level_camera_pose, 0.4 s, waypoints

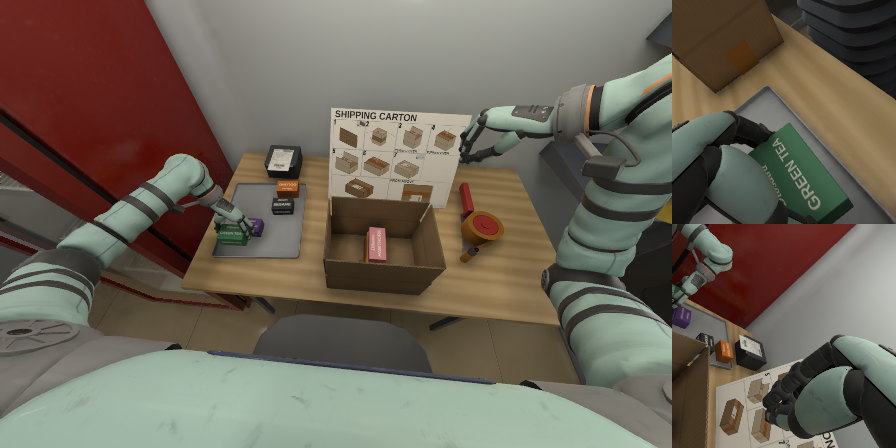R 223 258 305, -20 97 17, -74 -26 62, 0, tips 10 35 104, 18 41 105, 3 42 105. L -303 567 338, -23 95 -22, -97 -22 8, 74, tips 13 2 104, 18 -84 106, 4 -84 106. Base. Camera 645, 0 84 55, 100 0 0
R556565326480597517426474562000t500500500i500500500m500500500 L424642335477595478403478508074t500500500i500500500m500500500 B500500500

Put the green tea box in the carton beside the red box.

Rt500501499i500498500m500499499 L450617332485595471405478477059t501480501i500512502m500506500
